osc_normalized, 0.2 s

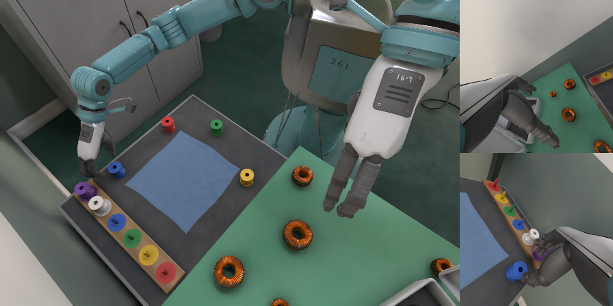R 553 -551 685, 0 0 -100, 100 1 0, 50, tips 15 14 124, 22 79 126, 4 79 125. L 566 -25 1040, 0 0 -100, -100 0 0, 96, tips 15 12 123, 21 -106 124, 4 -106 125. Base. Camera 775 -92 1358, -47 -20 -86, -35 93 -2

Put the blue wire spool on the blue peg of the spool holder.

[-0.029, 0.011, -0.071, 0.000, 0.000, 0.000, -0.06, 0.000, 0.000, 0.000, 0.000, 0.000, 0.000, 0.000, 0.000, 0.000, 0.000, 0.000, 0.000, 0.000, 0.000, 0.000, -1.00, 0.000, 0.000, 0.000, 0.000, 0.000, 0.000, 0.000, 0.000, 0.000, 0.000, 0.000, 0.000]
